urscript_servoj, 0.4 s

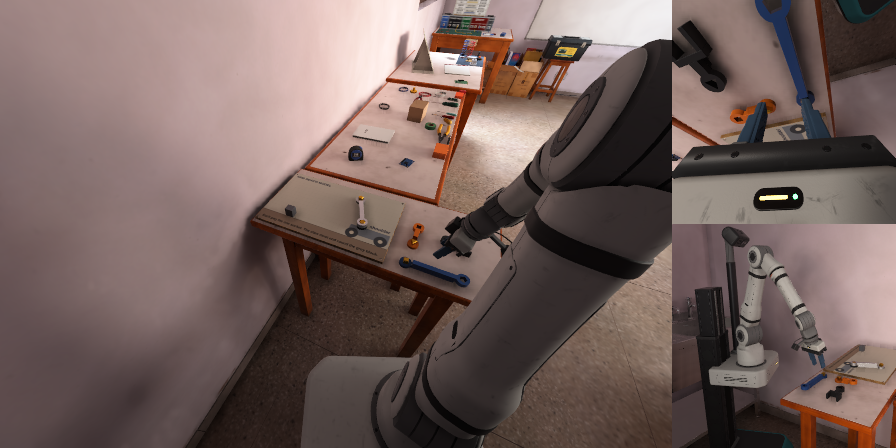R joints 31 12 129 32 39 -108, 436 -143 102, 23 25 -94, -78 62 -3, 43. Torso joints 421. Base. Camera 3 152 657, 69 2 -73, 2 -100 0
servoj([0.5476, 0.2139, 2.2579, 0.5545, 0.6773, -1.8869])
rq_move(156)
set_torso([0.421])
set_base([0.000, 0.000, 0.0000])

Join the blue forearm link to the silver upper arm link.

servoj([0.7163, 0.2989, 2.2310, 0.4953, 0.7588, -2.2399])
set_base([0.000, 0.000, 0.0001])
